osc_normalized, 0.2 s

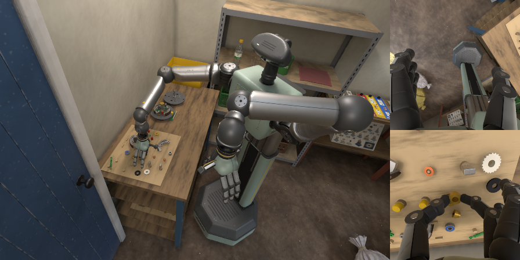R 581 -284 66, 4 4 -100, 72 69 6, 15, tips 0 -17 144, 23 79 144, 0 16 146, -23 79 144. L 493 266 496, 0 0 -100, 0 -100 0, 126, tips 0 76 145, 23 -74 147, 0 -74 147, -23 -74 147. Base. Camera 821 558 1135, -41 -59 -70, -86 51 8

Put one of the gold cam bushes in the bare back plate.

[-0.201, -0.204, 0.222, 0.006, 0.009, 0.038, 0.99, 0.000, 0.000, 0.000, 0.000, 0.000, 0.000, 0.000, 0.000, 0.000, 0.000, 0.000, 0.000, 0.000, 0.000, 0.000, 0.000, 0.000, 0.000, -1.00, 0.000, 0.000, 0.000, 0.000, 0.000, 0.000, 0.000, 0.000, 0.000, 0.000, 0.000, 0.000, 0.000, 0.000, 0.000]
